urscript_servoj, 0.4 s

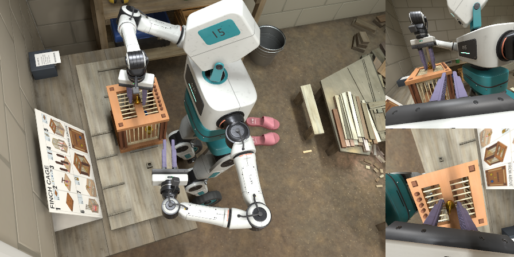R joints 109 21 -76 101 -67 106 -161, 367 -50 1118, -1 0 -100, 92 -40 -1, 44. L joints 77 85 -82 112 -6 78 86, 303 179 1134, -27 -96 -7, -96 27 -1, 21. Torso joints 361. Base. Camera 542 706 2328, -26 -41 -87, -94 32 12
servoj([1.9069, 0.3666, -1.3305, 1.7660, -1.1728, 1.8473, -2.8032]) # right
rq_move(168) # right
servoj([1.3411, 1.4756, -1.4353, 1.9568, -0.1101, 1.3585, 1.4986]) # left
rq_move(214) # left
set_torso([0.361])
set_base([0.000, 0.000, 0.0000])

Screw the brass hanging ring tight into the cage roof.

servoj([1.9094, 0.3653, -1.3309, 1.7659, -1.1729, 1.8485, -2.8002]) # right
rq_move(247) # right
